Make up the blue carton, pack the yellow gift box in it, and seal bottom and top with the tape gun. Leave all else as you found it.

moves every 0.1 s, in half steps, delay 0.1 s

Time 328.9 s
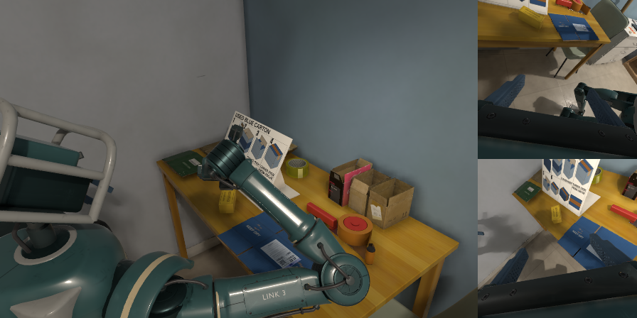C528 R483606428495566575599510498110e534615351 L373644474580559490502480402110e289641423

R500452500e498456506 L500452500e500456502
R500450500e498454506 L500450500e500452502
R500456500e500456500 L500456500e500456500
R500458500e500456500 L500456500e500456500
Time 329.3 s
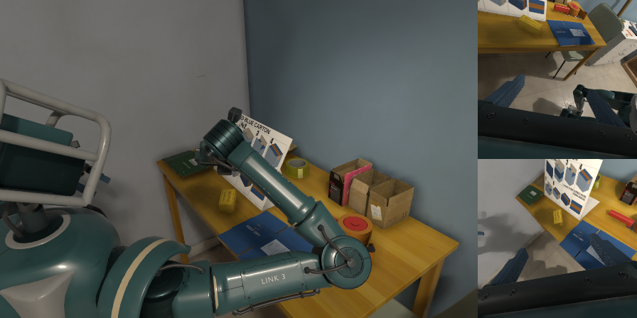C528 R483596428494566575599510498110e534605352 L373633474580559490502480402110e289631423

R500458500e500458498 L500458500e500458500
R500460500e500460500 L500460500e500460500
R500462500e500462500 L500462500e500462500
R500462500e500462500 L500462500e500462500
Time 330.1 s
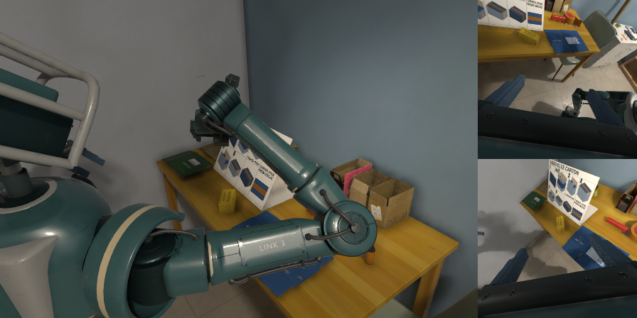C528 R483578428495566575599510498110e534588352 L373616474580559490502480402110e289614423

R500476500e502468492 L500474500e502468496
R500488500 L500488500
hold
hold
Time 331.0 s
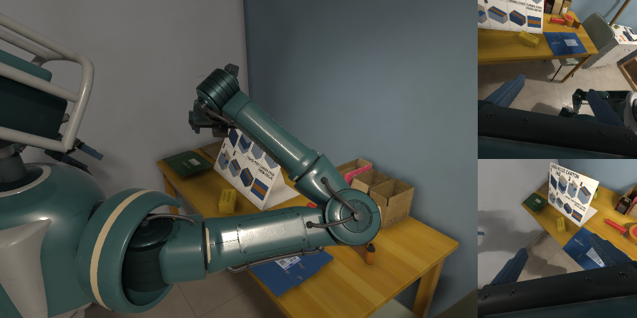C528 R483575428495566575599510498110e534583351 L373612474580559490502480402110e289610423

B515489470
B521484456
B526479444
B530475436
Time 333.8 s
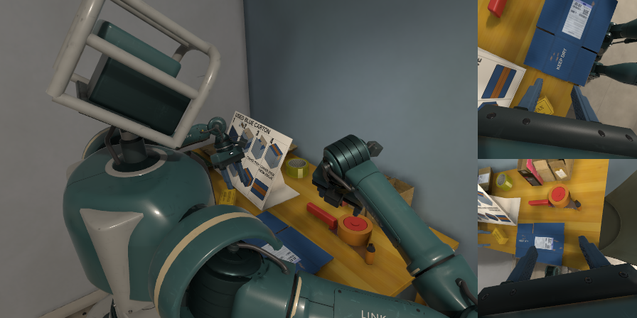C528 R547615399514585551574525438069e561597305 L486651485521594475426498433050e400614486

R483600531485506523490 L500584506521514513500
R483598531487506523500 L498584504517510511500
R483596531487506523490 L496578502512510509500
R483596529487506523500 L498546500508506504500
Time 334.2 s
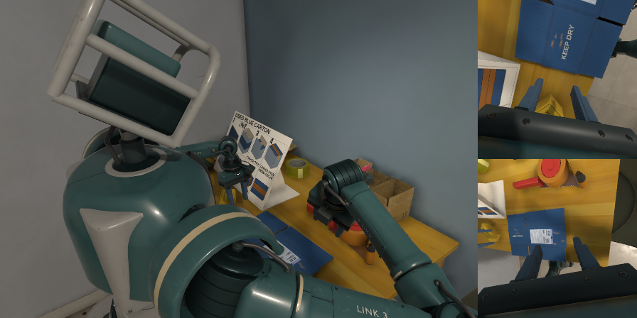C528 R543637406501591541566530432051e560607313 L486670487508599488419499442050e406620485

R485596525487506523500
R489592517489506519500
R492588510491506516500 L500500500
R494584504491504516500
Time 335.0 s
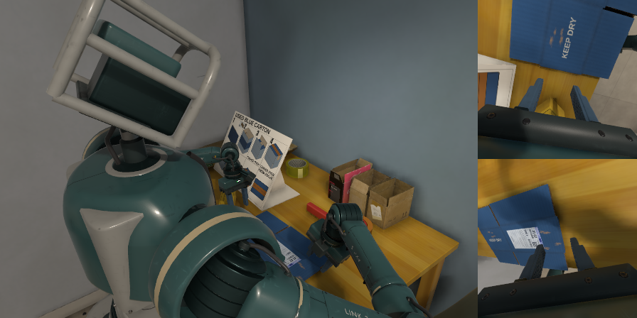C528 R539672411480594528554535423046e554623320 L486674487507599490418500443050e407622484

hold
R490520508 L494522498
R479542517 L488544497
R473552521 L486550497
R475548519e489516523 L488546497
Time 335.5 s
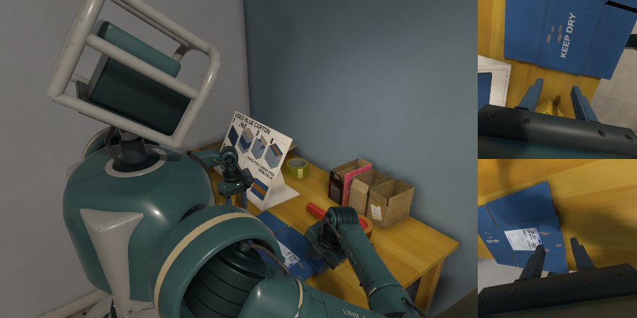C528 R536677413480594528554535423046e552627323 L484680486507599490418500443050e405623483

R483538513 L494536496
R492528508 L498524496
R496522504 L500518498
R498520502 L500518498
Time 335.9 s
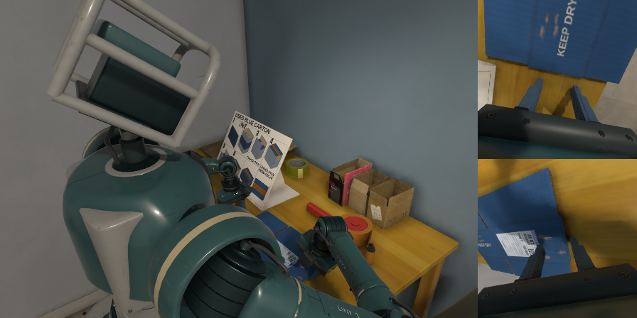C528 R532685415480594528554534423046e550629325 L483687486507599490418500443050e405625482

R498520502 L502518498
R500520502 L502524498
R500516502 L502526496
hold
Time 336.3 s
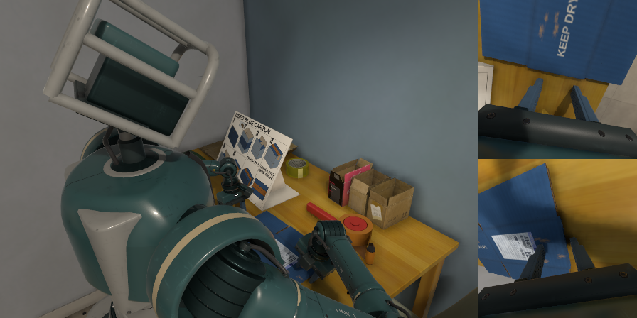C528 R532688416480594528554535423045e549630326 L483688486507599491418500443051e405625481

hold
R503508512 L514514493
R505502522 L526504489
R503502526 L529502483498500498500
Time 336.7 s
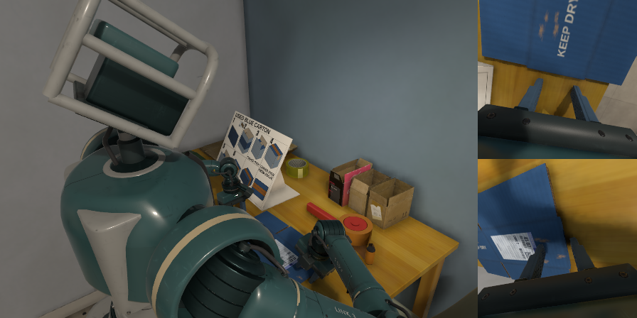C528 R532688416481594527554533423046e549630327 L483688486506599491418500442049e406626481

R497502522 L521502483
R493502516 L513502483
R491502516 L513502481
R487496521 L515502477
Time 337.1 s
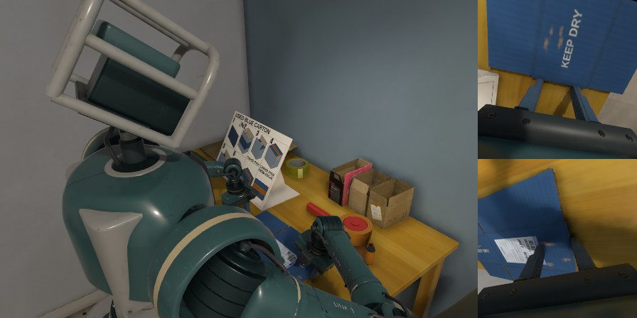C528 R532688419481595526554533422048e549630330 L487688484506600492419500442050e409627481

R485492523 L519502473
R481484523
R479476523510498506500
R479470525 L515502477
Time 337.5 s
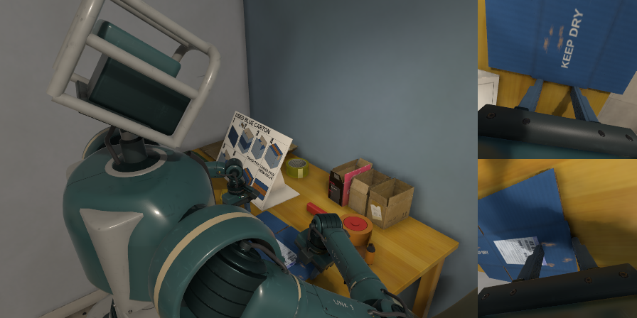C528 R533687419483595525554530421051e549629331 L487688484505600494419500441050e410627481

R479468523512498507504 L513502477
R481466519514498509500 L515500475
R485464513514500509500 L519498471
R486460511514500509500 L522498465e510516492
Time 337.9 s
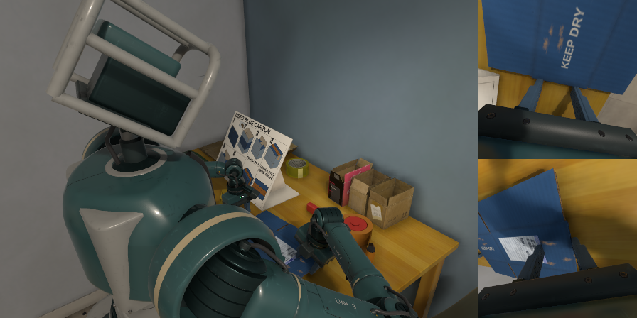C528 R533681420481595527554533422049e551628330 L487688484505600494419500441050e410627481

R486458511515498511500 L524496461490502492500
R486454511517498511500 L532496453483502489500
R486452511519498511500 L540496444477504485500
R486456511517498513500 L545494436473504479500
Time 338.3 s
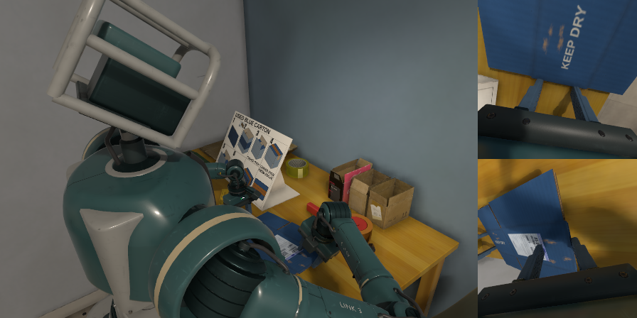C528 R533671419477591533552540425047e553625325 L490688479508599489419500441050e411630480

R492464502512500509506 L542494442471502477500
R492470502510500508507 L541494440467502477500
R494476502508500506504 L543494442467502475500
R492484502506498506500 L543494438471502479500
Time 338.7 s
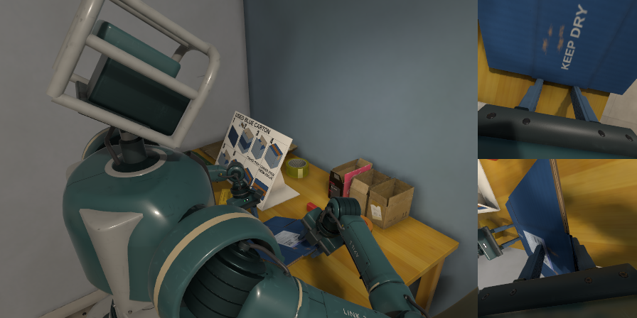C528 R534663418471586542549551429048e553624320 L497687470520594472419500442050e411633477

R492494502504498506500 L541494440477500483500
R488504509504500504508 L536498446483500487500
R504500498498500498514 L498500506500500500500
R510496494
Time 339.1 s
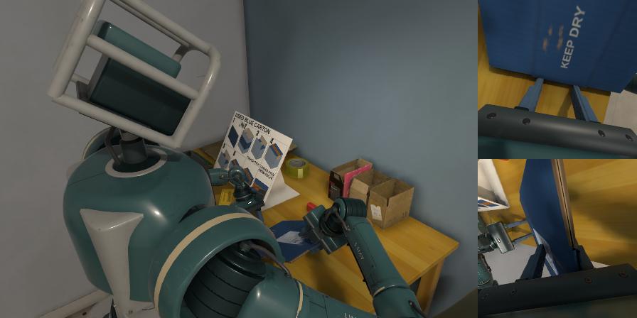C528 R533661419468583546547556432049e553624319 L501687465525590465418500442050e412634476

R506496496498500498490
R500500500500500500490
R500500500500500500490
R500500500500500500496
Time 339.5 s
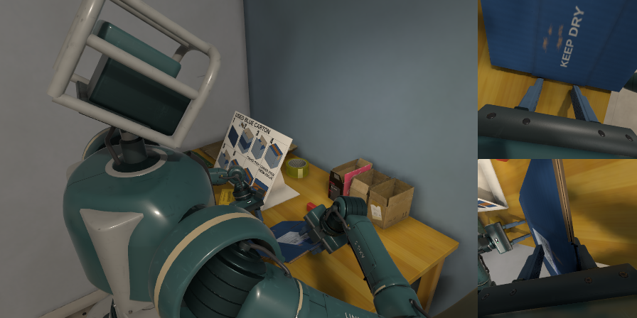C528 R534660418469584545548555431049e554624319 L500687466524591466419500442050e411634477

hold
R500500500500500500518 L500500500500500500480
R500498498
R498496494498500500520
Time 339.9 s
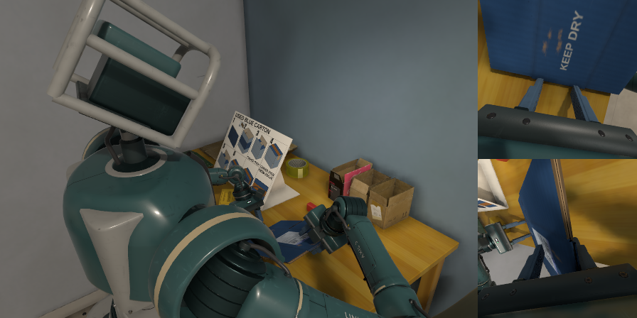C528 R534660418469584545548555431058e554624319 L499687466524591465419500442044e411634477

R502494492498500498500
R506494490498500498513
R507494488496500498500 L500500500504500504500
R511496483496500496512 L500500500508500508500
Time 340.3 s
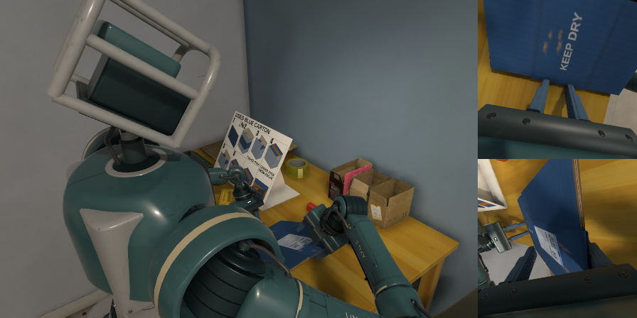C528 R534659417469585544549553431082e554623318 L499687466524591465419500442030e411634477

R513500483496500496500 L500502500512500507500
R513502483494500496507 L498502500512500507500
R511508483490500494500 L498502500510500508500
R509516486490500492500 L498504500510500508500
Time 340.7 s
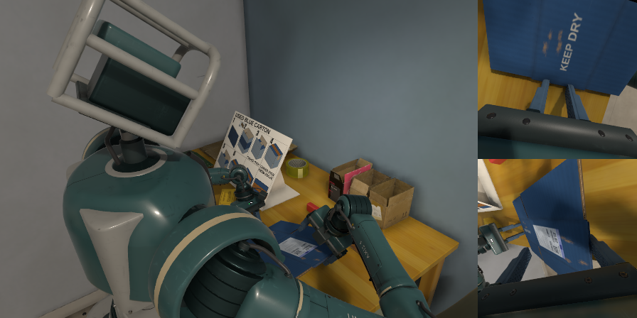C528 R537659412472588540550548428100e555621317 L499687466519595474419500442030e414634477

R509528488488500491500 L498504500510500508500
R509538488485500489500 L498504500510502510500
R506544492483500489500 L498504500510502510500
R504550494483500489500 L498506500512500507500
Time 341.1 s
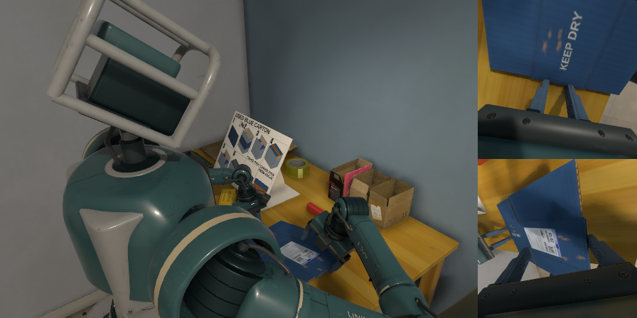C528 R539665410478592532553539425100e555621318 L499687467513597481418500442030e416634477

R504552496483500489500 L498506500512500507500
R504552496486500491500 L498506500510500510500
R504544498488500491500
R502536498490500492500 L498508500
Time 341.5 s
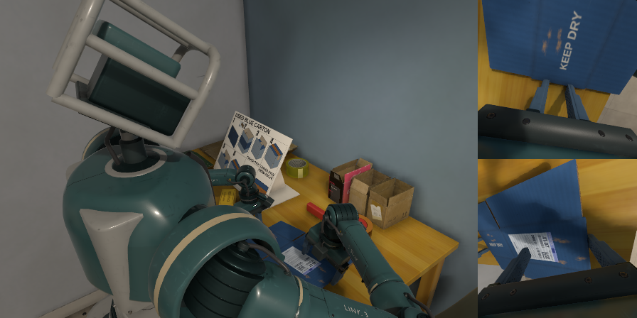C528 R540677408487597519556523420100e554624324 L499687467507599490419500442030e420634477

R500526500494500496500
R500518500496500498500
R500510500
hold
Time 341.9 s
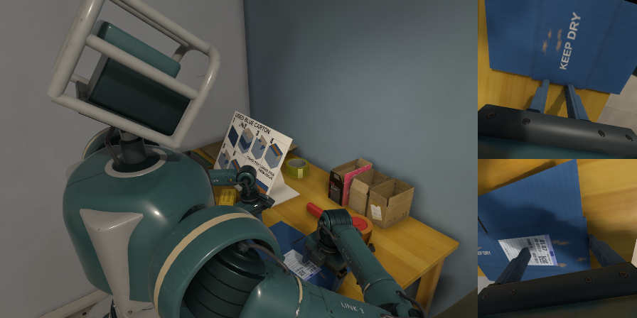C528 R540682408490599514557517419100e553625326 L499687467507599490419500442030e420634477

hold
hold
R500506502
R500512500
R500516500500498500500
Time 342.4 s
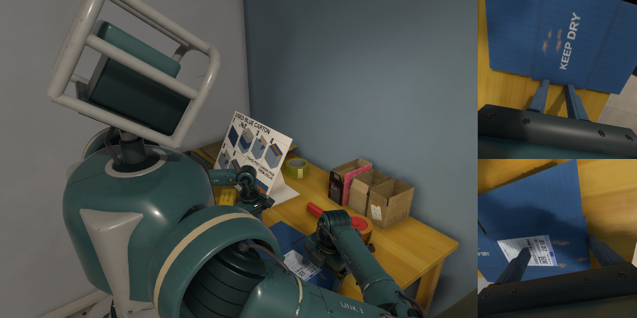C528 R540683408490598514557517419100e553625326 L499687467507599490419500442030e420634477

R500516500
R502514500502500500500 L496504500
R502510498504500502488 L496498500500500502505
R510500490510500508500 L498494500
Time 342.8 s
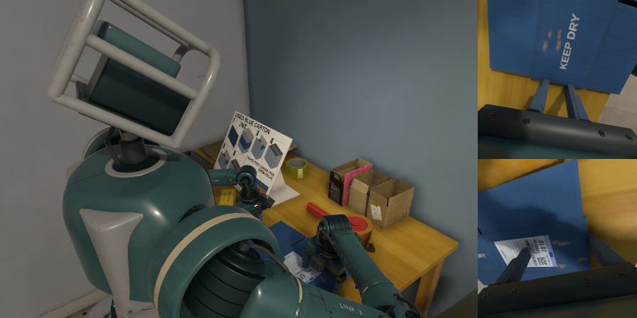C528 R540686408490598515557518420100e552626325 L499687467507599490419500442030e420634477

R515494481517500511476 L500490502500500500517
R515492477521500515500 L494492506
R513490479525500519480 L488496511
R513494481527500519500 L490504510
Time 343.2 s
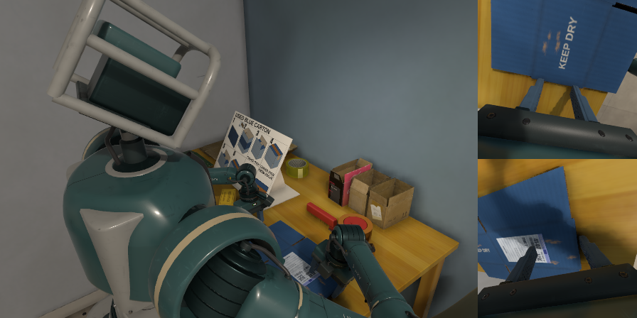C528 R543685404480594528555534423070e551626312 L498685468507599490419500442050e418633478

R513496485527500517481 L494508508
R511500487523500515500 L498510502
R510504490519500513494 L500510500
R506506494512500509500 L502510498
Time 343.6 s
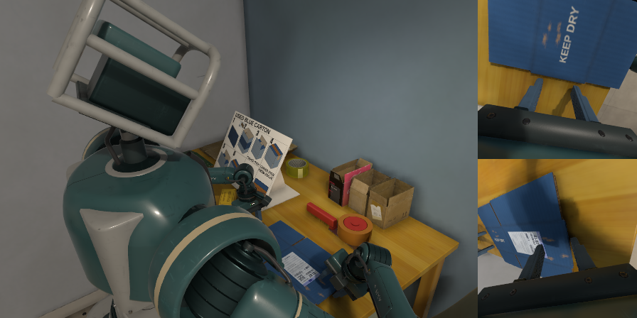C528 R545685401470585543550552431047e549626304 L497687469507599490419500442050e418632478

R500506498
R500504500502500502500
R500502500 L500502500
hold
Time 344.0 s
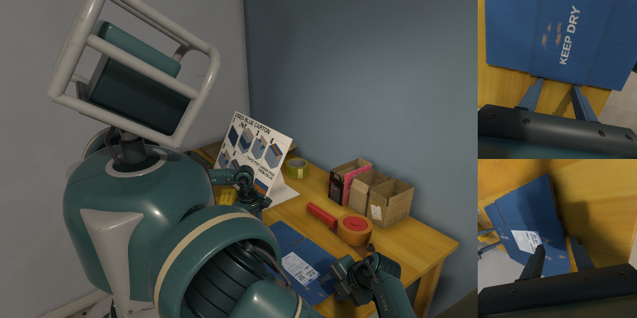C528 R546686400466581548547559434045e548627302 L497688469507599490419500442050e418633478

hold
R496500506
R493498512 L500502498
R491500512 L502502496
R492500508 L504502492
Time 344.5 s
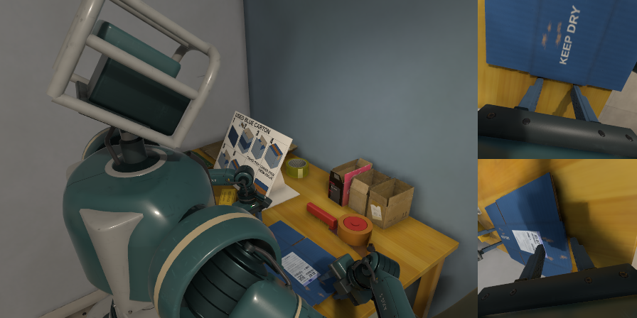C528 R545685402466581548547559434045e548627303 L497688469507599490419500442050e418633478

R494500508 L508502490
R494500508 L507502488
R493498512 L509502488
R491498514 L511502483
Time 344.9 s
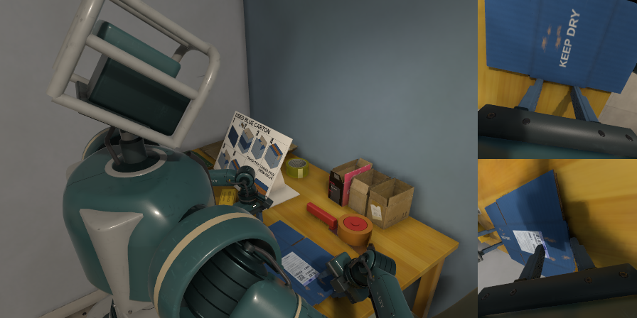C528 R544686402466581547547558434046e548627304 L498688468506599491419500441050e419633478

R489496515
R487492515 L511502481
R487488517
R487484517
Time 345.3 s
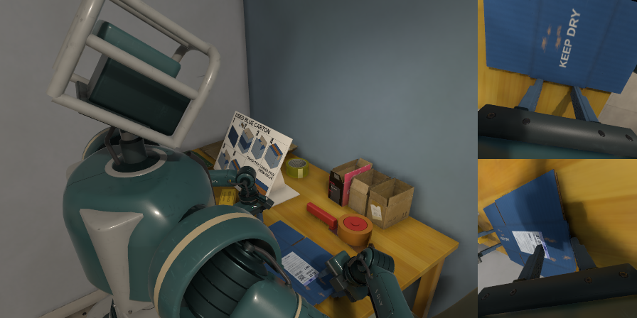C528 R545685403467583546548556433048e549627305 L498688468505600492419500441050e420634478

R485480515
R485476515 L511502483
R487476515 L509502486
R487476515
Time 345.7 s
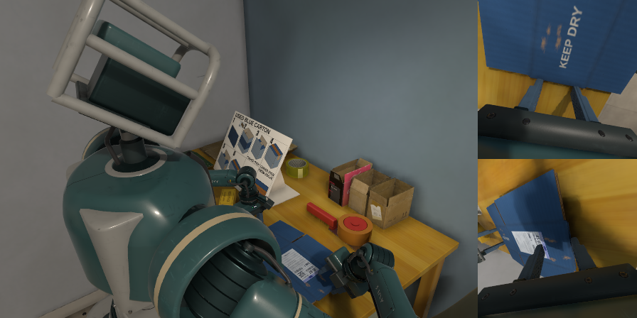C528 R544681403468583546548556433048e550626304 L498688468505600492419500441050e420634478

L507502488
R489494513
hold
hold
R490484510
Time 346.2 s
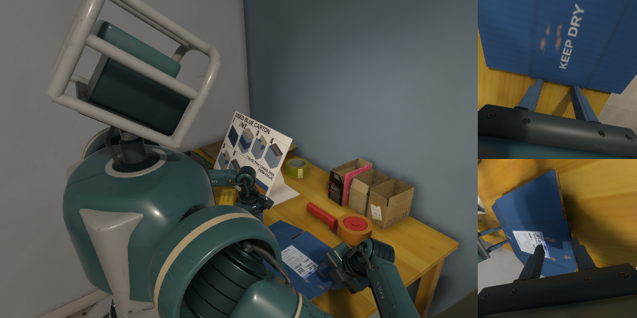C528 R544679403467582546548557433047e550625304 L498688468506600492419500441050e419633478

R488470511 L507500486
R489462513506500504500 L509500484
R487456515508500506496 L511498483
R487452515508500506506 L513498479490502492500
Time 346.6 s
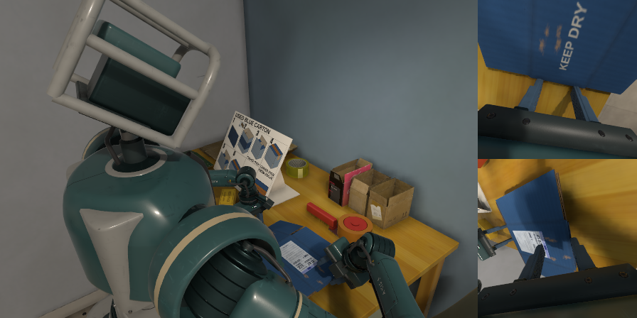C528 R543672404467581548547558434047e551623304 L498688467506599492419500441050e420634477

R487454517510498508505 L515496477483500489500
R485458519512498509500 L517496477479500485500
R481462521512500509507 L517496479475502481500
R479468525512500509500 L517494479473500479500
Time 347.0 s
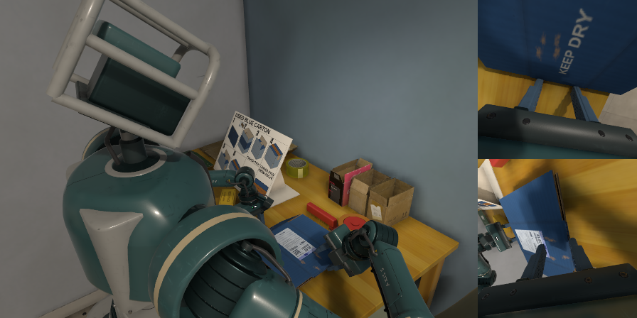C528 R542663406463577552545563437042e552622304 L500688464512598483419500441050e418634477

R479474527512500509508 L517494477473500479500e481512487
R479482525512500509500 L519494477475500481500
R479490525512500509500 L517496479477500483500
R477498527512500509500 L515498481483500489500
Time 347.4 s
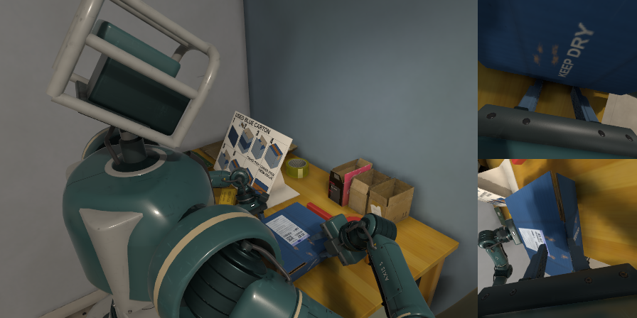C528 R538656411459570558541571443037e552622305 L502687461524591466419500441050e414636475

R477504527508500508500 L513498483
R479514525 L513500483
R481518523502500500503 L510500490
R485510521502500500503 L506500494
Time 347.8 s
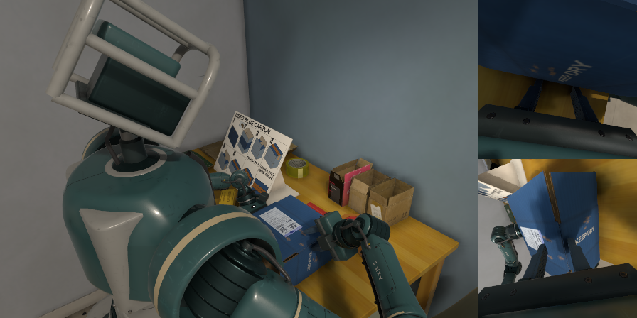C528 R534656417456565562537576447037e551625308 L504687458528587460419499442050e414637474

R489514517500500500496 L504500496500500498500
R493524512498500498500
R492526508494500496500 L498500502
R490516508492500494500 L492494510
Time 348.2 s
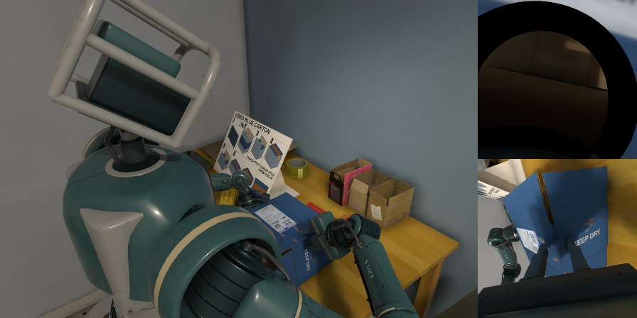C528 R532659420456565562538576447036e550628312 L505687457529587460419500442051e414637474

R490506510488500493504 L487488521
R487508517483500489500 L479480531
R483510525479500485506 L472474541
R479514529475500483500 L468468547
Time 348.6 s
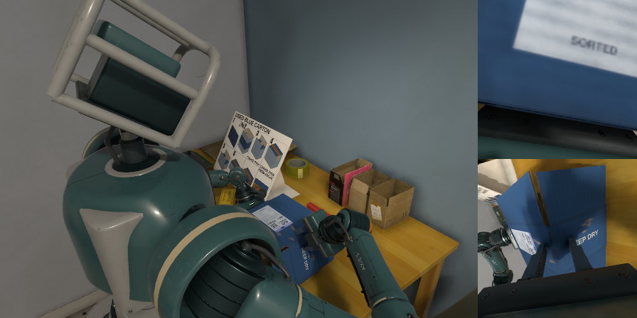C528 R529662423460573556542569441041e551627317 L502685461529587460419500442050e411635475

R477516531475500481500 L466468546498500500503
R479518529477500483500 L474474537496498500500
R483518525479500487500 L481480527494496502495
R487516519485500489500 L489484517488492505500
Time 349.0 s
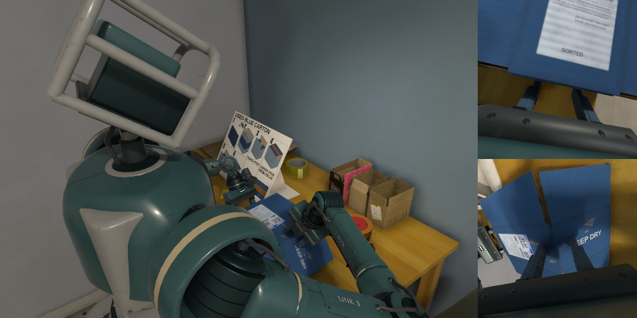C528 R524665430472587540551549429043e552624336 L495677471529586458419499441052e405628479

R491514514490500492505 L494484508482488505495
R494508508494500496500 L496486504480488507500
R496502504498500498497 L496488502480488507497
L496488504482488507500
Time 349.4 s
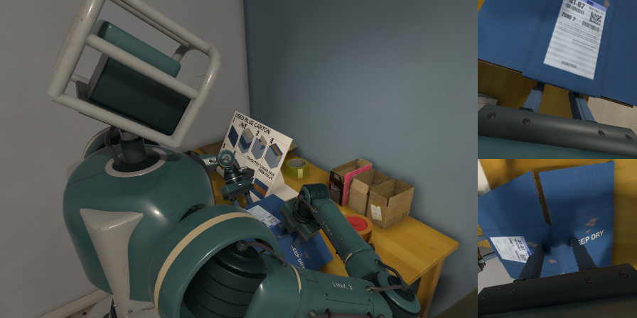C528 R523668433476591533553541426048e551623341 L493674473529582451424489436042e405628480

R500500500 L494486504482488507497
L496486504480488505500
L496488504480488505497
L496486504480486507500
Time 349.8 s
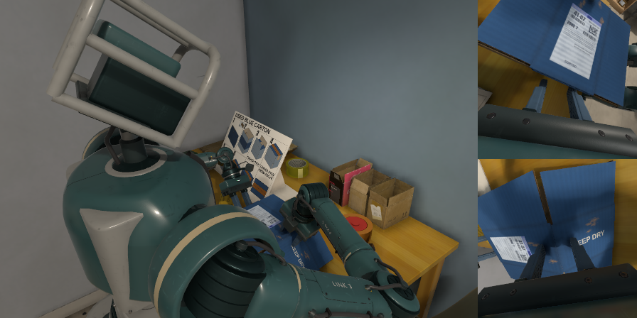C528 R522667433476591533553541426045e551623341 L492671473531575442431476432036e405627480

L496486504480486507497
L496486504480488505500
R500502500500500500500 L498486504482488505500
L500492502488494503500
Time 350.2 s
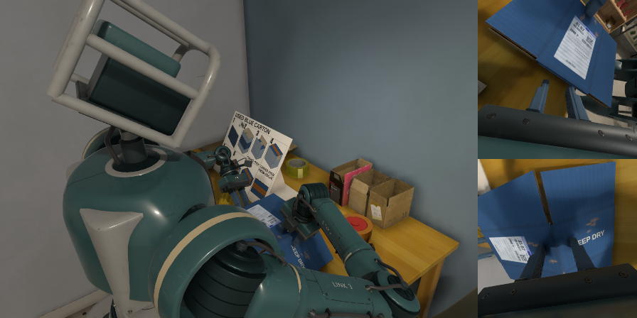C528 R523667433476591534553541426045e551623341 L492668474534568434439462430030e404627480

hold
L500498500500500500500
hold
hold
